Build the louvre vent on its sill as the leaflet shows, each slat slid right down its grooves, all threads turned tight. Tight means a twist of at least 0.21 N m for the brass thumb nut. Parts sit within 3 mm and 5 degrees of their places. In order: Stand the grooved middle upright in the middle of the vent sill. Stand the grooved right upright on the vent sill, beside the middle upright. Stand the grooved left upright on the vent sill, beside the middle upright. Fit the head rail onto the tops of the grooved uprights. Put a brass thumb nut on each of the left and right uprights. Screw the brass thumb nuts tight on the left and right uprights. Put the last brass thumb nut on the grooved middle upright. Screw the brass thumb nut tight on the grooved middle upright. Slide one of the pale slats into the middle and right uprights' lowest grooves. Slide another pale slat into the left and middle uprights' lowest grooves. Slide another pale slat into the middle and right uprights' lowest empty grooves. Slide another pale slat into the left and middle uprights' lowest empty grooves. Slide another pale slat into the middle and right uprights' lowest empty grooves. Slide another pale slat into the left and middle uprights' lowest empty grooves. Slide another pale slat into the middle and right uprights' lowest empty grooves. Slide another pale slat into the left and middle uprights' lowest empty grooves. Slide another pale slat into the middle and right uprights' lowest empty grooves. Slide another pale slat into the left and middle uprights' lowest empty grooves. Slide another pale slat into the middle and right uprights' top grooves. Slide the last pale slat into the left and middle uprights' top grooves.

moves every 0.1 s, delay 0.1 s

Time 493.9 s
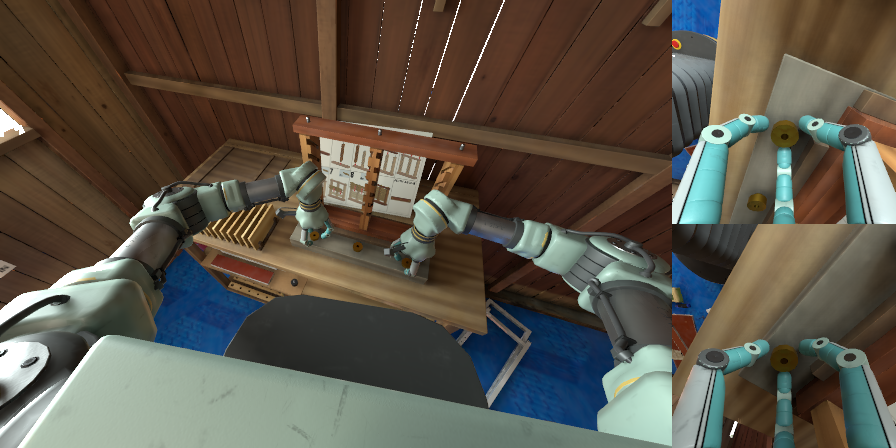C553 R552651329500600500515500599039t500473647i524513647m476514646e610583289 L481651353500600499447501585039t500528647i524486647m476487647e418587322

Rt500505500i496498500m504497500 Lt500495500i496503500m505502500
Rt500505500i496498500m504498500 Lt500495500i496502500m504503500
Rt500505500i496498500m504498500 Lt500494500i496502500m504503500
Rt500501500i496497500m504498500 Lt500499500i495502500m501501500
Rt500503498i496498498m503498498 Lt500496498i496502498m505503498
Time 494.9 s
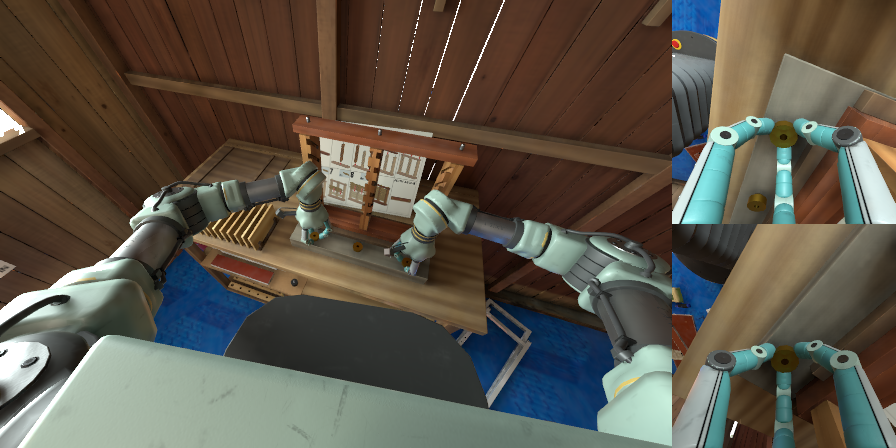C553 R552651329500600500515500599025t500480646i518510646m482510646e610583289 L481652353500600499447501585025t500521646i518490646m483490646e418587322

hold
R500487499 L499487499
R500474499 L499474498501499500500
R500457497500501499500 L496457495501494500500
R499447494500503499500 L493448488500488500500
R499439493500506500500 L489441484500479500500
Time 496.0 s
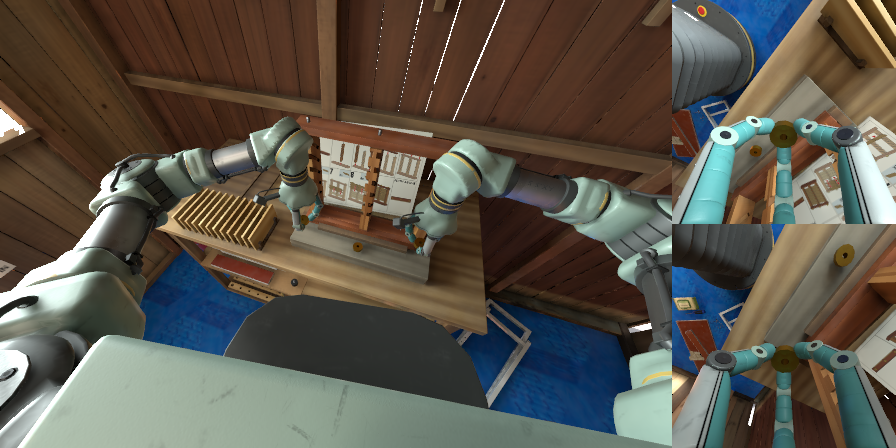C553 R553617326500600501527499596025t500480646i518511646m482510646e614562293 L475618345500600501416500555025t500521646i518490646m483490646e409571324

R500436491500512500500 L489437485500457501500e492458503
R500436491500512500500 L491436491500455500500e497455503
R500435492500513500500e498475503 L495436500499455500500e500451503
R500436493500513500500e495460502 L500438510499455500500e508451503
R501437497499513500500e493455500 L505442522499455500500
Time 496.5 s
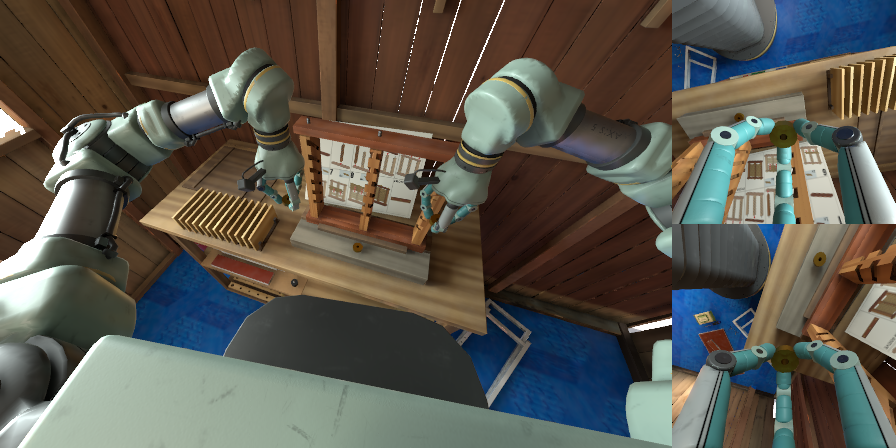C553 R553589323500600501544499590025t500480646i518511646m482510646e614547294 L471591341500600501400500491025t500521646i518490646m483490646e406553325

R504436504500512499500e493446497 L509446532500456500500
R508441514499512500500e491455497 L512452539500458500500e529461507
R511446526500511500500e488459498 L515457544500460501500e534461506
R515457539500511500500 L516459547501462501500
R517468548500510499500 L517461547501465501500
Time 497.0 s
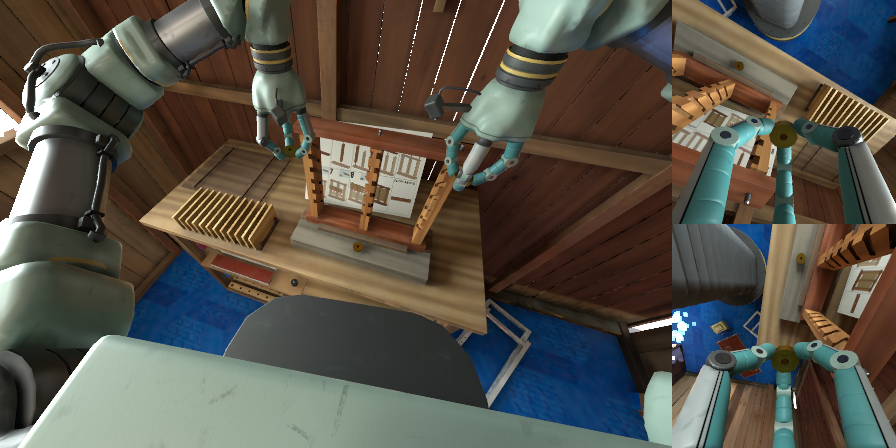C553 R555562326500600500560500580025t500480646i518511646m482510646e611527293 L475568355500600499427499431025t500521646i518490646m483490646e415533328

R519477552500509499500 L516463546501470500500
R517483549501507499500 L515467542501475500500
R513493536 L510480531502483500500e540479500
R507503521501502500500 L506493518502491500500
R503506508 L502502507i485509492m514507493
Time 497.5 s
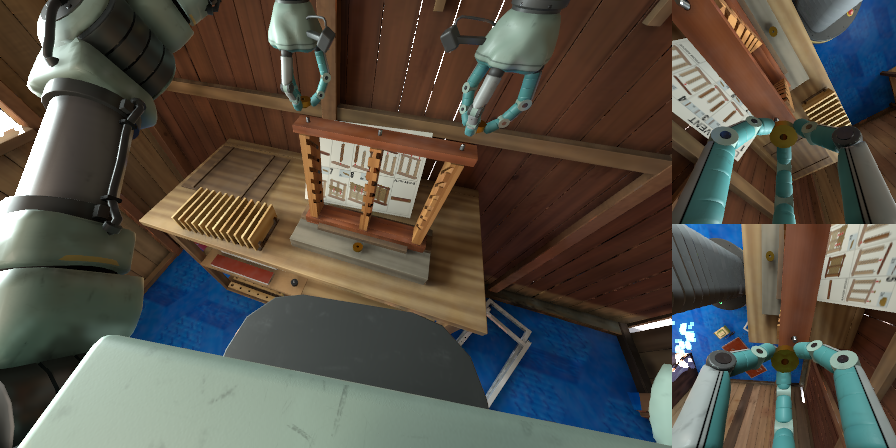C553 R562552347500600499570501571025t500480646i518511646m482510646e602516295 L481553374500600498465498406025t500521646i518490646m483490646e435519328

R500504502m514494494
hold
R499499499501500499500
hold
hold
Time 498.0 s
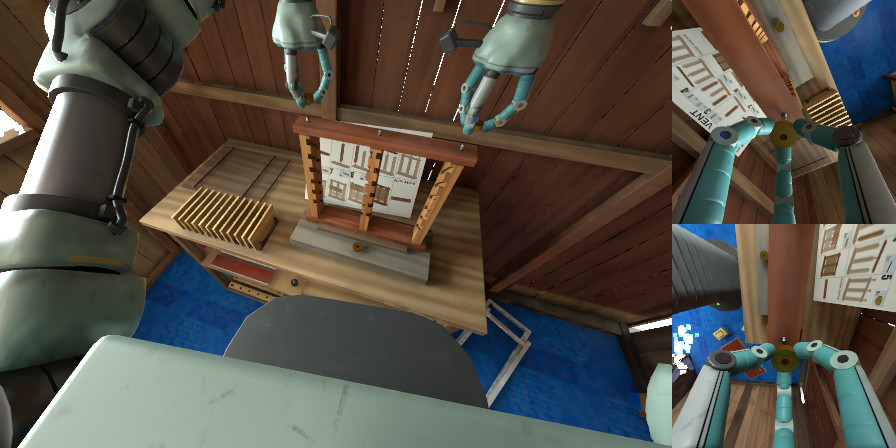C553 R563554350500600499570500571025t500481646i518511646m482511646e602517296 L482554377500600500467500406025t500521646i518490646m483490646e437519328

hold
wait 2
R499498497
L499499497
hold
hold
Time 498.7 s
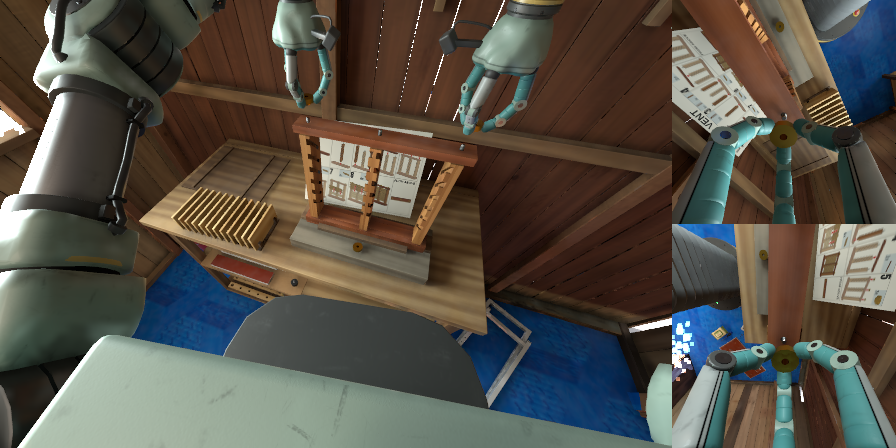C553 R563554350501600500570499571025t500481646i518511646m482511646e602517296 L482554377500600500467500406025t500521646i518490646m483490646e437519328

hold
R499506499500500501500 L499506499
R499513498 L499513499
R499518498 L499517499
R499516499 L500515498
R499512499e501515505 L499512498
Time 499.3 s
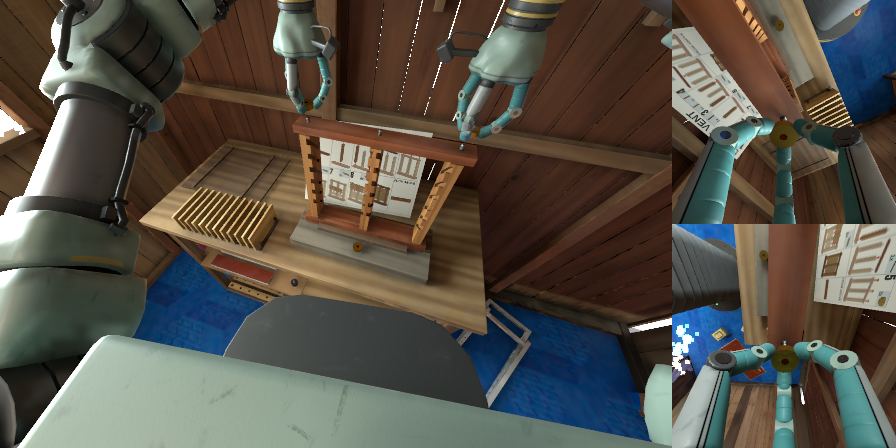C553 R562557350500600500570500571025t500481646i518511646m482511646e603520296 L482557377500600500467500406025t500521646i518490646m483490646e435522329

R499509498 L499509498
R500505498t500510496i485491492m513492494 L499505498
R500502498
hold
hold
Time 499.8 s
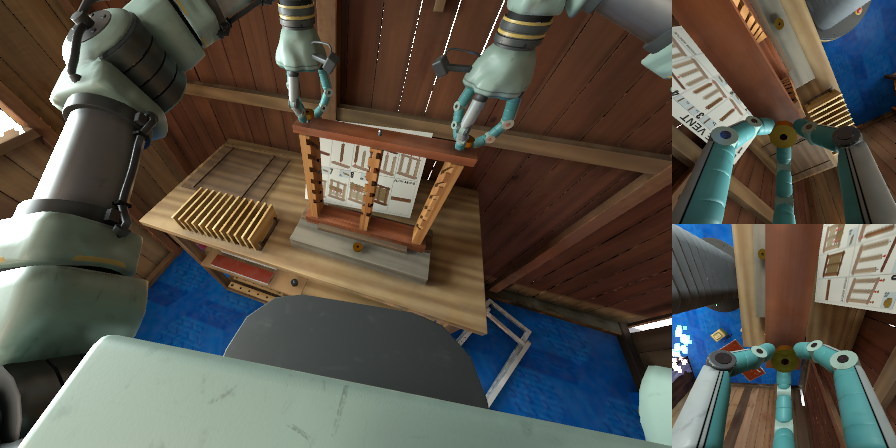C553 R562562350500600500570500571025t500480646i518510646m482510646e604524297 L482562377500600500467500406025t500521646i518490646m483490646e434525330

hold
hold
R499499499500504500500 L500499498500504500500
R499499498500509500500 L500499498500509500500
R499500498500518500500 L500500498500518500500
R499500499500527500500 L499500499500527500500i484509491m514506493
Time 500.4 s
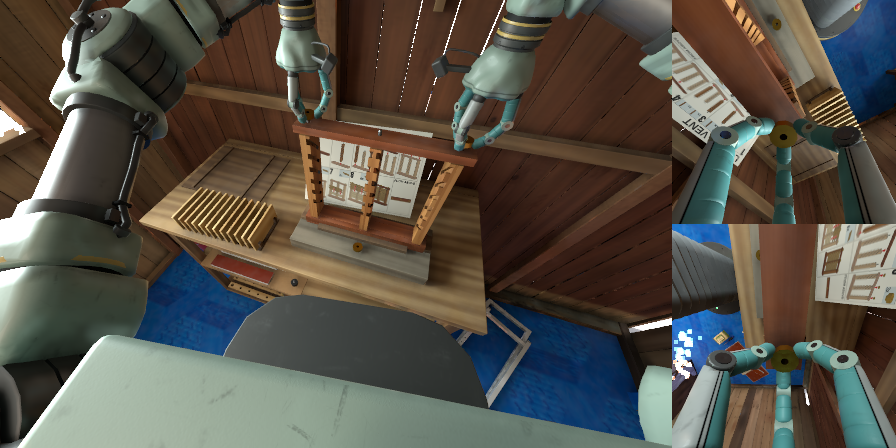C553 R562562350500600500575500566025t500480646i518510646m482510646e604525297 L482562377500600500461500408025t500521646i518490646m483490646e434525330

R499500499500537500500 L499500499500539500500
R499500499500545500500 L499500499500547500500
R499500499500549500500 L500500498500552500500
R499500499501550500500 L500501498500553500500
R499500499501550500500 L500500498499554500500
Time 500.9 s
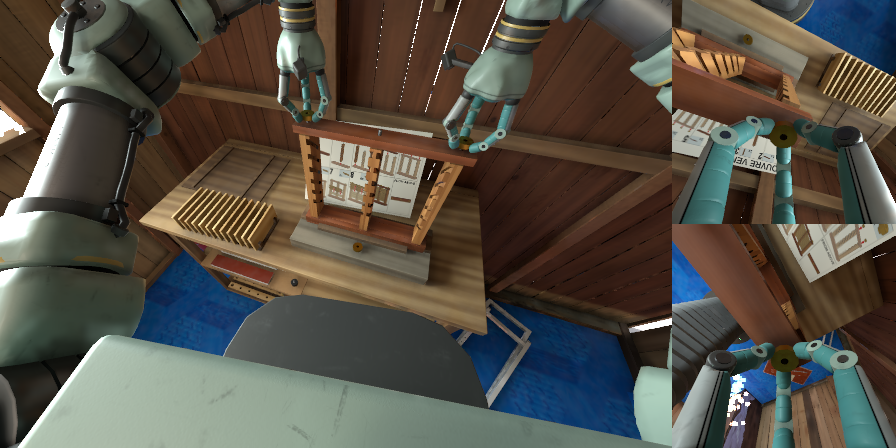C553 R562563350500600500598500518025t500480646i518510646m482510646e604527298 L482563377499600500418500443025t500521646i518490646m483490646e433523329

R500500499500551500500 L500500498499554500500
R500501500500551500500 L500501498500554500500
R500501500500551500500 L500501499500554500500
R500501500500550499500 L499500499500554500500
R500500499500550500500 L500500499499554500500
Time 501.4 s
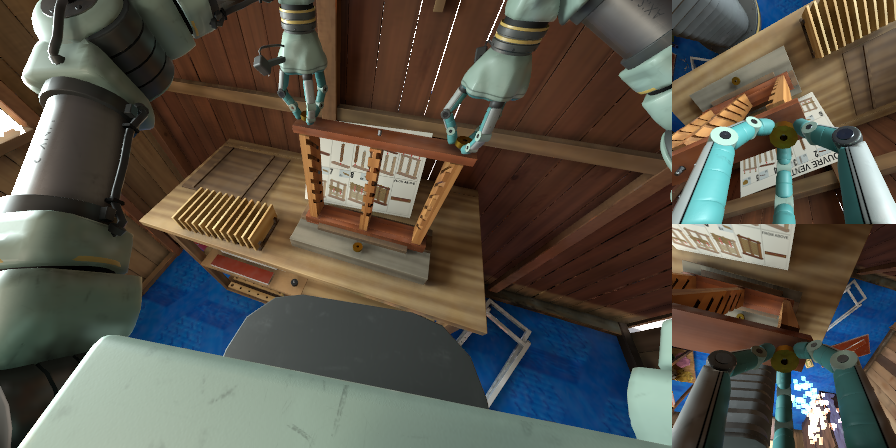C553 R562563350500600500578500437025t500480646i518510646m482510646e604531300 L482563377499600500405499531025t500521646i518490646m482490646e433520328

R500500499500551500500 L500500498500554500500
R500500499500551500500 L500500498500554500500
R500499499500551500500 L500500498500554500500
R500499499500550500500 L499500498500554500500
R501500499500550500500 L499500498500554500500
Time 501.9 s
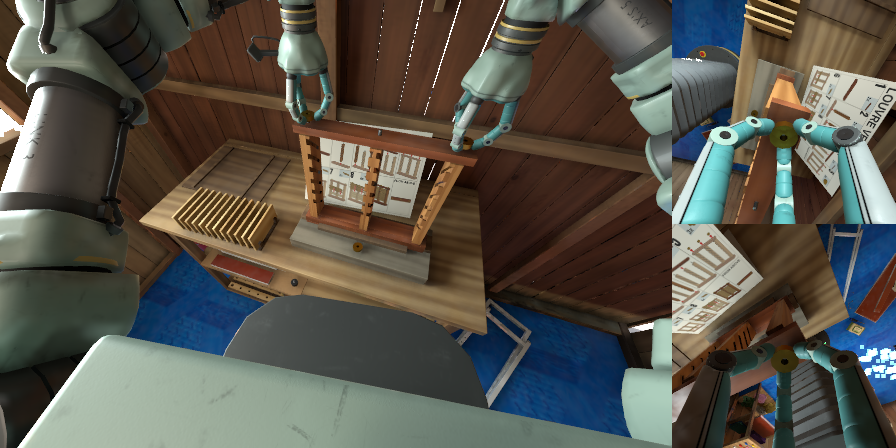C553 R563563350500600500519500402025t500480646i518510646m482510646e603534301 L482563377499600500451500587025t500521646i518490646m483490646e434517327

R501500499499550500500 L499499498500554500500
R501500499499551500500 L500499498500554500500
R500500499500551500500 L500500498500554500500
R500500498500551499500 L500500498500554500500
R500499498500550499500 L499499498500554500500
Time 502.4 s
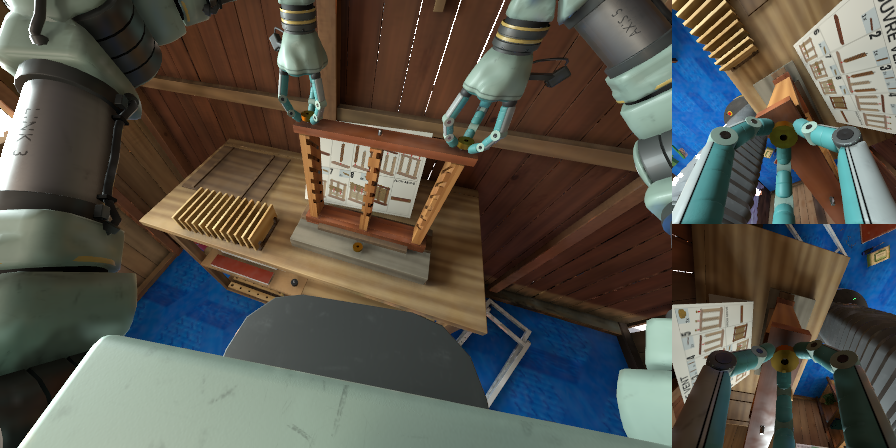C553 R563563350500600500438500422025t500480646i518510646m482510646e602536302 L482563377500600500539500592025t500521646i518490646m483490646e434515326

R500499498500550500500 L499499498500554500500i485510492
R500500498500550500500 L499499498500554500500
R500500498500551500500 L499499498500554500500
R500500498500551500500 L499499498500554500500
R500499498500551500500 L499500498500554500500
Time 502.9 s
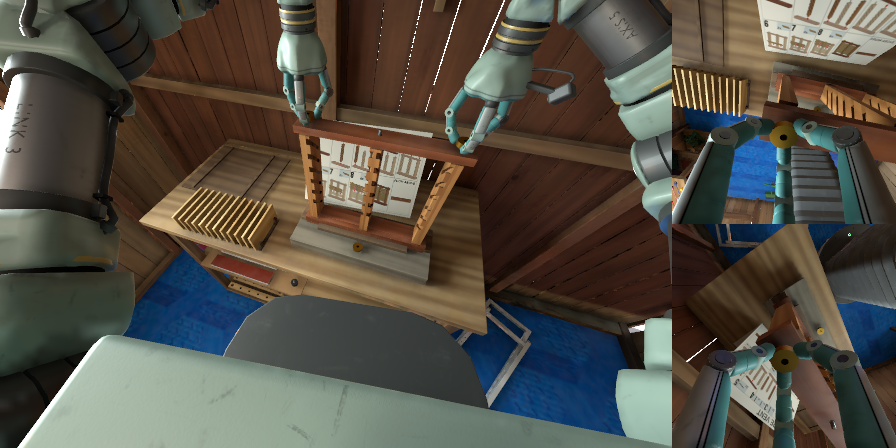C553 R563563350500600500401500488025t500480646i518510646m482510646e602537302 L482563377500600500595500533025t500521646i518490646m483490646e433513325

R500499498500550500500 L499499498500554500500
R500500497500550500500 L499499498500554500500
R499500498500551500500 L499499498500554500500
R499500498500551500500 L499500499500554500500
R499500498500551500500 L499500499500554500500
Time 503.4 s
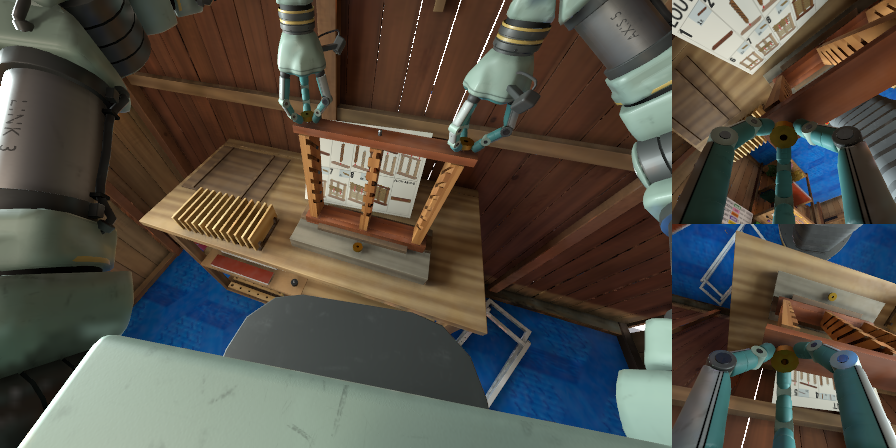C553 R563563350500600500421500561025t500480646i518510646m482510646e603537301 L482563376500600500588500452025t500521646i518490646m483490646e433511325

R499499498500550500500 L500500499500554500500
R499499498500551500500 L500500499500554500500
R499499498500541500500 L500500499500544500500
R499499498500525500500 L499499498500526500500
hold
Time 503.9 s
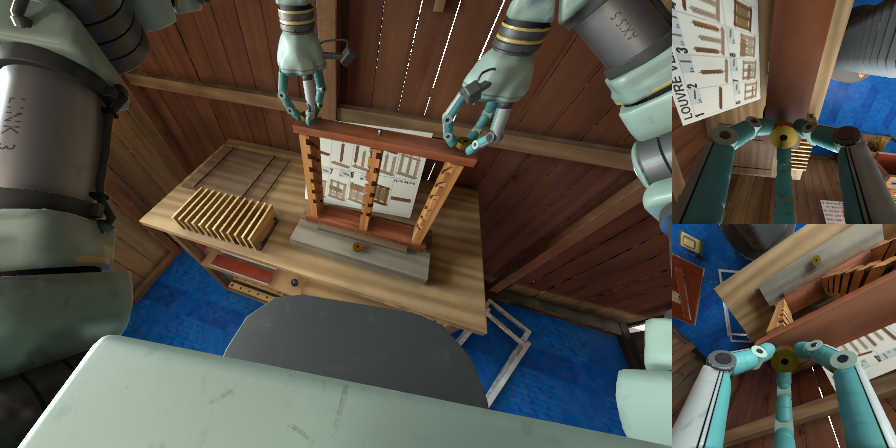C553 R563563350500600499478501597025t500480646i518510646m482510646e602537302 L482563377500600500534500406025t500521646i518490646m483490646e434510324

hold
hold
R499498500500495500500t500508497i488494495m510494496 L500498499500495500500t500492497i489508494m512504495
R499497500500487500500t500503499i496498499m503498499e498493500 L500497499500488500500t500497499i496503498m504501499
R499497500500470500500t500499500i501500500m499500500e500485497 L500497499500470500500t500501500i500499500m499500500
R500497499500454500500t500498500i502500500m499502500e503476492 L500497498500453500500t500502500i501499500m498500500
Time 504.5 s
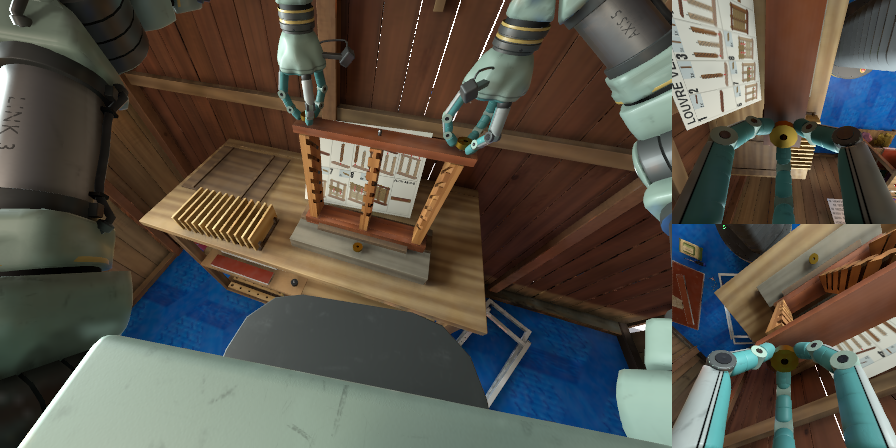C553 R563563350500600499480501598026t500480646i518511646m481510646e602536301 L482563377500600500531500405026t500521646i519490646m483489646e434510324

R500498499500443501500t500497500i503501500m498502500e503473491 L500498498500441500500t500503500i502498500m497499500
R499498499500440501500t500496500i504501500m498503500 L500498498500437500500t500503500i502498500m496498500
R499498499500439501500 L500498498500436500500i502498500
R499499499500439501500t500497500m498501500 L500499499500436500500t500502500
R500499499500439501500i501501500 L499500499500437500500i501499500m498499500
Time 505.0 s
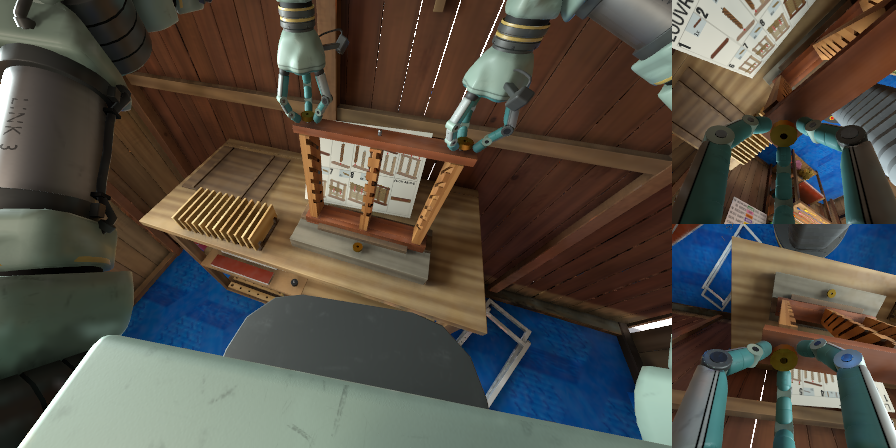C553 R563563350500600499415501553034t500475647i523512647m478513647e604526298 L482563377500600500591500459034t500525647i522488646m479487646e434511325

R500499498500439501500m499501500 L499499498500437500500t500501500i501499500
R499498498501438500500 L499499498500437500500
R499498498501438500500 L500499498500436500500
R499498498501438500500 L499499498500436500500
R500499499500439500500 L499499498500436500500
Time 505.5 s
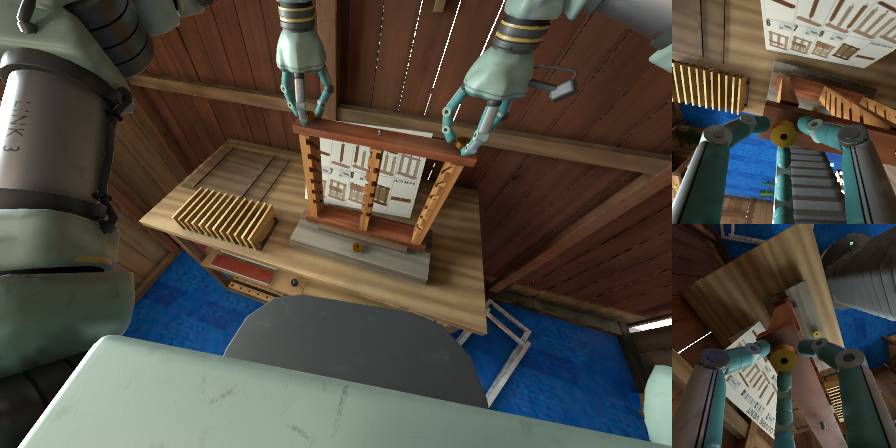C553 R563563350500600499404500471037t500473647i524513647m477514647e604521296 L482563377500600500590500544037t500527647i523487646m477486647e434512325

R500499499500439500500 L499499498500437500500
R499499499500439500500 L500499498500437500500
R499498499500438501500 L500499498500436500500e502510504
R499499498500438501500 L499499498500436500500
R500499498500439501500 L499499498500436499500
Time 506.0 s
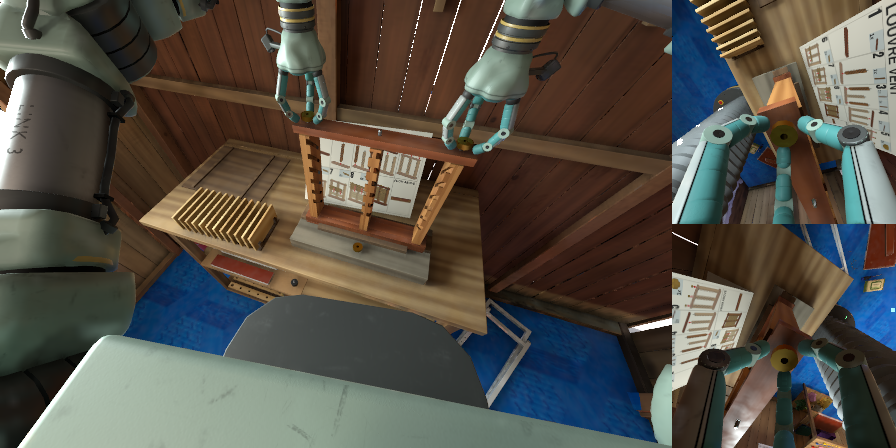C553 R563563350500600499468499405038t500473647i524513647m477514647e604517294 L482563377500600500513500599038t500527647i523486646m477486647e433514326

R500499498501439500500 L499499499500437500500
R500499498501439500500 L500499498500437500500
R499498498500438500500 L500499498500437500500
R500498499500438500500e496498502 L500499498500436500500
R499498499500438500500 L499499499500436500500
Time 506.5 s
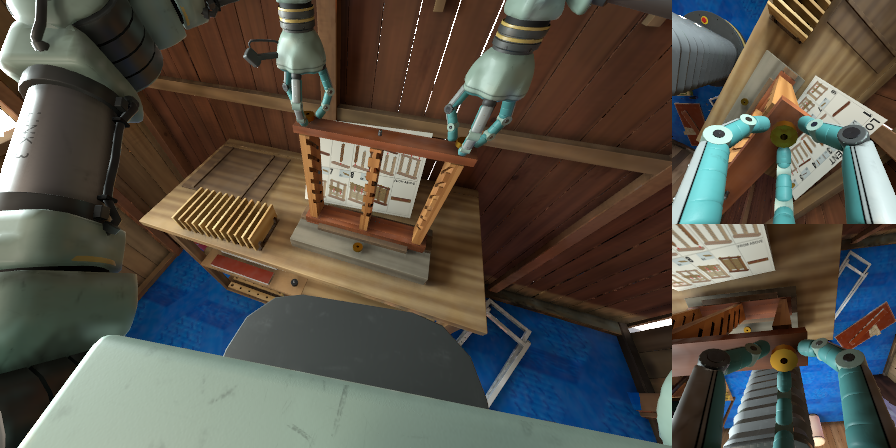C553 R563563350500600500558500419038t500473647i524513647m477514647e603513293 L482563377501600500425500566038t500527647i523486646m477486647e433516327

R500499499500439501500 L500499499500436500500
R500499499500439501500 L500499498500437500500
R500499499500439501500 L500499498500437500500
R500499498501438500500 L499499498500437500500
R499499498500438500500 L499499498500436499500
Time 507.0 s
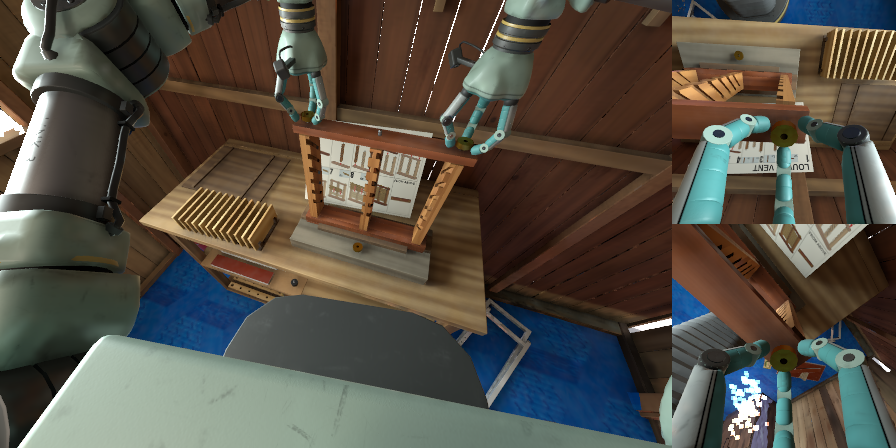C553 R563563350500600499600500500038t500473647i524513647m477514647e603512292 L482563377500600501403500475038t500527647i523486646m477486647e433519328

R499499498500442500500 L500499498500440500500
R499498499500460500500 L500499498500458500500
L500499499500479500500
R500499499
R500499498500499500500
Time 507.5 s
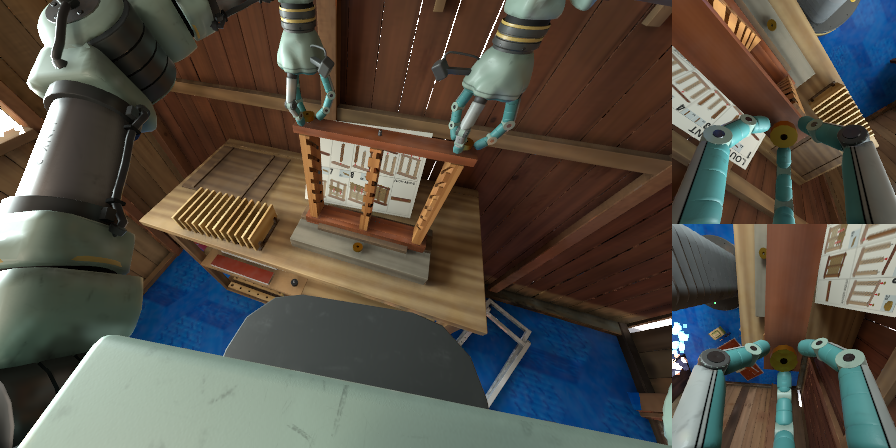C553 R563563350500600500567500574038t500473647i524513647m477514647e602510291 L482563377500600500456500410038t500527647i523486646m477486647e433521329

hold
hold
R499499499500503500500t500504500i496498500m503498500 L499499498500503500500t500495500i497502500m503502500
R500499499500508500500t500505500i495498500m504497500 L499499498500507500500i496502500m504503500
R500499499500517500500t500505500i495498500m504497500 L499499498500517500500t500495500i496502500
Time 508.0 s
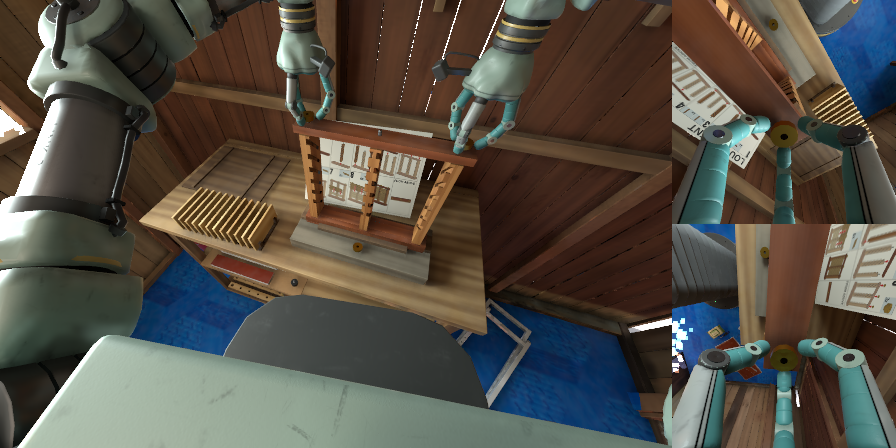C553 R563563350500600500567500575037t500473647i524513647m477514647e602510291 L482563377500600500456500410037t500527647i523487646m477486647e433521329

R500499498500527500500t500505500i495497500m504497500 L500498498500528500500t500495500i496502500m504503500
R500499498500541500500t500501500i495497500m504497500 L500498498500544500500t500494500i496503500m504502500
R500499498500553500500t500504499i494497498m505497498 L500498498500556500500t500496498i496504498m505502498
R500499499500560500500t500513494i483492491m516490491 L500499498500564500500t500487493i485511491m516508491
R500499499500562500500t500522489i474487483m525485483 L500499498500567500500t500479488i475516483m526514483
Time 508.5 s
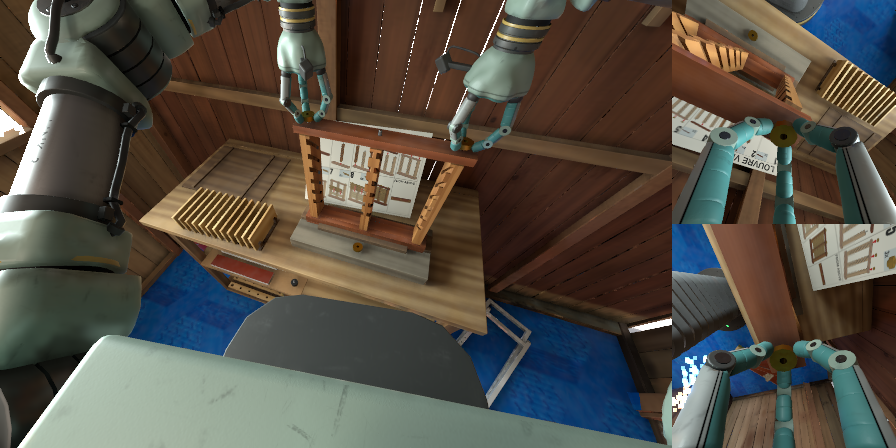C553 R563563350500600500594500535027t500478647i519510648m481511647e603511292 L482563377500600500419500442027t500520648i519488647m481489647e433519328

R500499498500562499500t500524487i471485480m528483481 L499499498500568500500t500477487i473518481m528516481
R500498498500562499500m527483481e500510505 L499498498500568500500m527515482
R499498498500562500500 L499498498500568500500
R500498498500563500500t500522488 L499498498500568500500
R500498498500563500500t500520490i475487484m523483484 L500498498500568500500i475518483
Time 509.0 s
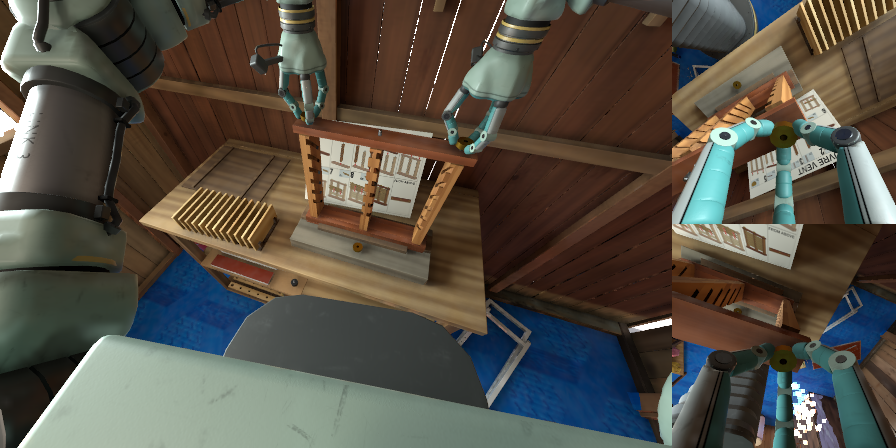C553 R563563350500600499583500444024t500480646i517510646m483511646e604514293 L482563377500600500409500541024t500519646i517488646m483490646e433516327

R500498498500562499500t500521489i474486483m525482483 L499498498500567500500
R499498498500562499500t500522488i472485481m526482481 L499498498500567500500
R499498498500562499500 L499498498500568500500
R499498498500563500500 L499498498500568500500
R499498498500562500500 L499498498500568500500
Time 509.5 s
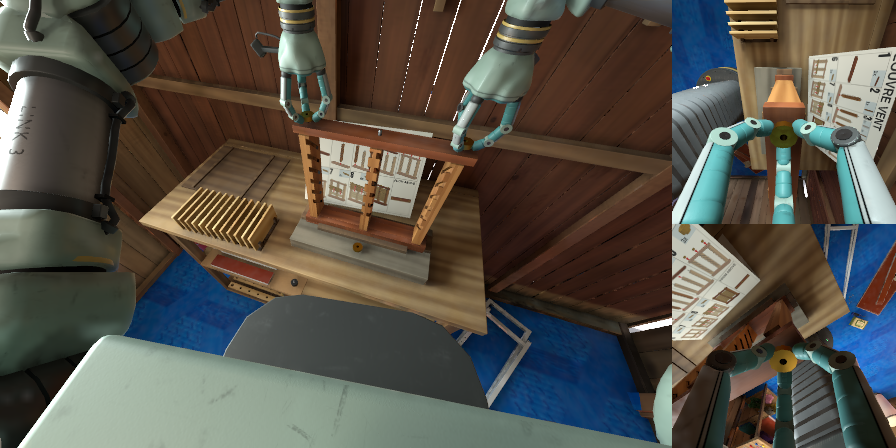C553 R563563350500600500511500401024t500480646i517510646m483511646e604516294 L482563377500600500478500598024t500519646i517488646m483490646e433513326

R499498497500562500500 L500498498500568500500
R499498497500562500500 L500498498500568500500
R499498498500563500500t500520490i475487484m523483484 L500498498500568500500i475519482m526516483
R499498498500563500500t500521489i474486483m525482483 L499498498500567500500
R499498498500562499500t500522488i473485481m526481481e496512508 L499498498500568500500
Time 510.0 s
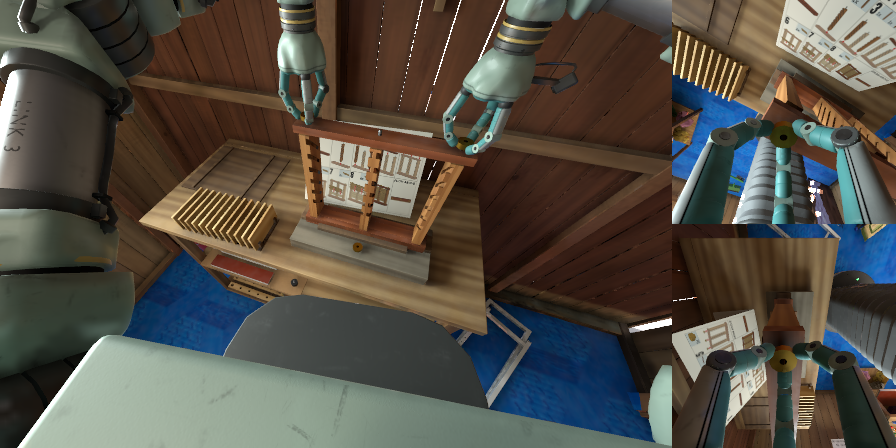C553 R563563350500600500419500441024t500480646i517510646m483511646e605520294 L482563377500600500580500560024t500519646i517488646m483490646e434511325

R499498498500562499500 L499498498500568500500
R499498498500562500500 L499498498500568500500
R499498499500562500500 L499498498500567500500
R499498499500562500500t500520490i475487484m523483484 L500498498500568500500
R499498499500562500500t500522488i473485482m526481481 L500498498500568500500
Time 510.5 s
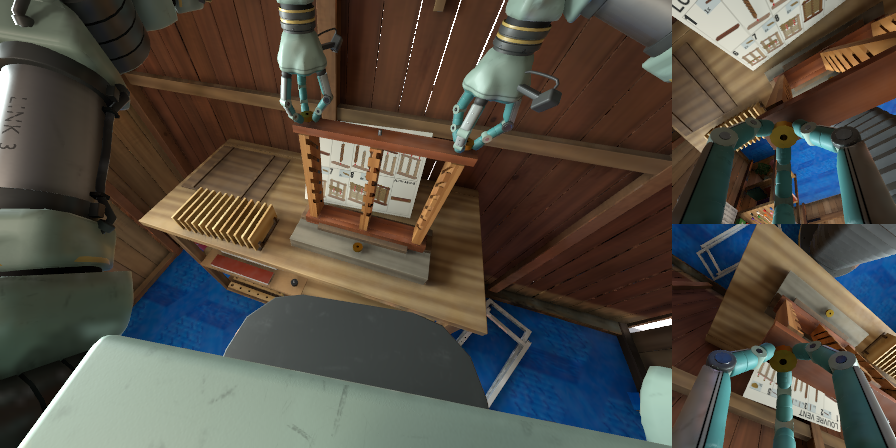C553 R563563350500600500405500533024t500480646i517510646m483510646e605525296 L482563377500600500592500461024t500519646i517489646m483490646e434510324

R499498498500563500500t500520490i476487484m523483484 L500498498500568500500
R499498498500559500500t500521489i474486483m525482483e496506505 L499498498500564500500
R499498498500541500500t500520490i476487485m523483484 L499498498500545500500i476520482m525517483
R499498498500520500500t500521489i474486483m525482483
Rt500516492i481489488m518485488 Lt500483492i482516488m519513489
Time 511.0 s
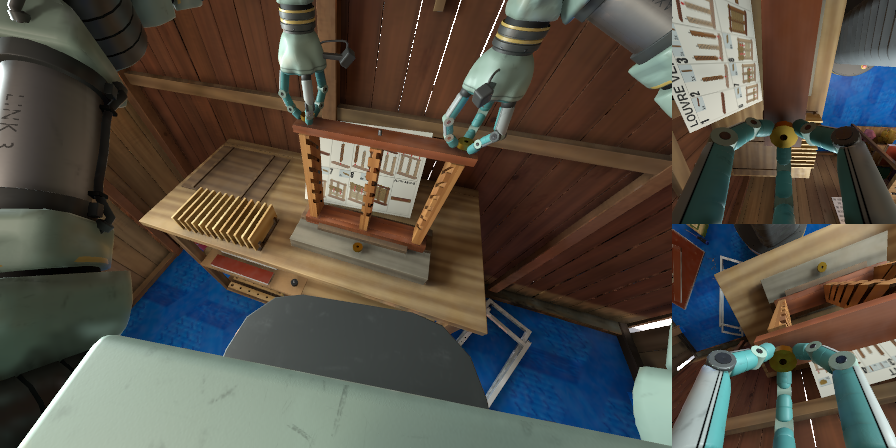C553 R563563350500600500466500594024t500480646i517510646m483510646e604528298 L482563377500600500519500402024t500519646i517489646m483490646e434509324

Ri481489489 Lt500484492i484515489m518512490
hold
Ri481490489m519486488
hold
L500497498
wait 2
R500497499500496500500t500512495i485492493m515489492 L499496497500496500500t500487494i487511493m513509493
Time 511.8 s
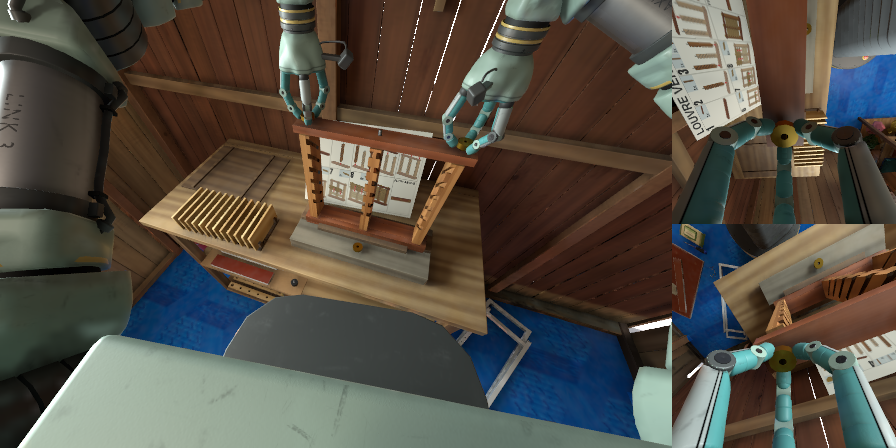C553 R563563350500600500470500596024t500479646i517510646m482510646e604528298 L482563377500600500515500401024t500520646i518490646m483490646e435509324

R501496499500488500500t500504499i495497498m505496498 L499495497500488500500t500495498i495504498m505503498
R501496498500469500500t500499500i501500500m499500500 L499495497500469500500t500501500i501500500m499500500
R500497498500451500500t500498500i502501500m499501500 L499496497501451500500t500502500i501499500m498499500e502506503
R500497498500438500500t500497499i503501499m498502499 L500496497501438500500t500503500i502498500m497499500
R499498499500434501500t500496499i503502499m497503499 L500499497500435500500t500503499i503498499m497499499
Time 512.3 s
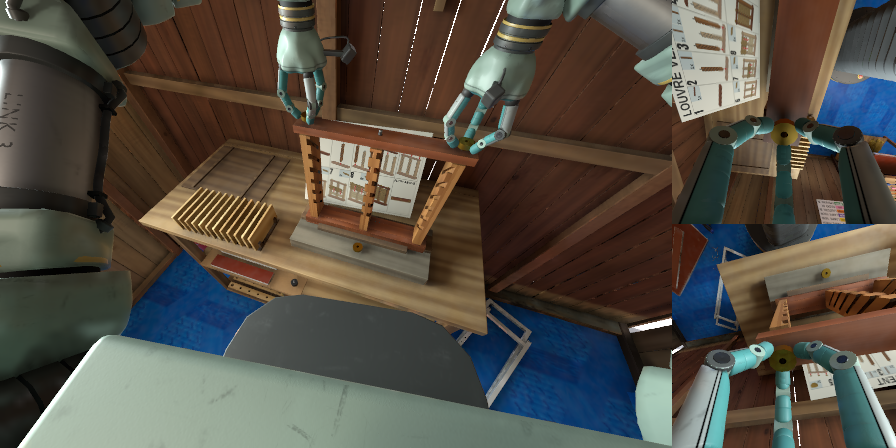C553 R563563350500600499442501582028t500477647i518511647m480510647e604526297 L482562377500600500545500411029t500523647i520490647m481489646e434509323

R500499499500434501500t500497500 L500500499500434500500t500503500m497499500
R500499499500434500500t500499500i502501500 L499500499500434500500i501498499m498499500
R500499499500434500500t500499500i502501500 L499499499501434500500i500499500
R499499498500433500500i502501501m500501501 L499499498501434500500t500501500m499499500
R498499498500434500500 L499499498501434500500i501500501
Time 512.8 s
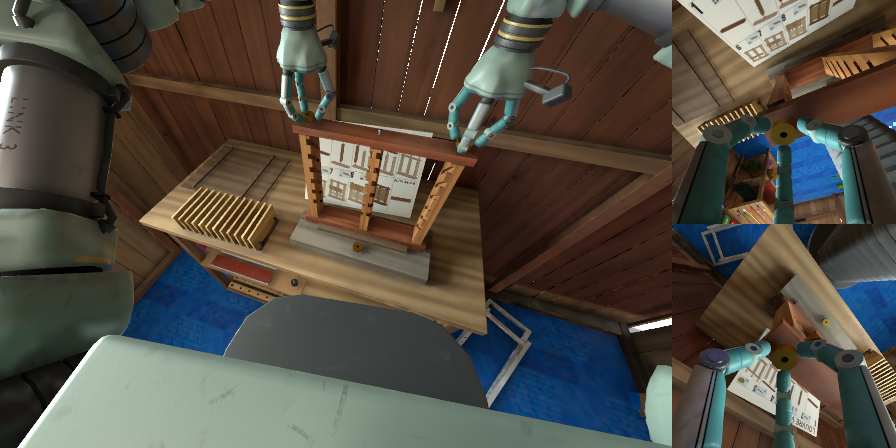C553 R563562350500600499400500504036t500474646i521513646m477513646e604520295 L482562377499600500598501480035t500526647i523487646m478488646e434510324

R499498498500434500500 L500499498500434499500m499499501
R499498499500434500500 L500499498500434499500
R500498499500433500500 L499499498500434500500
R499499499500433501500 L499499498500434500500i500499500
R500499498500434501500 L499499498500434500500
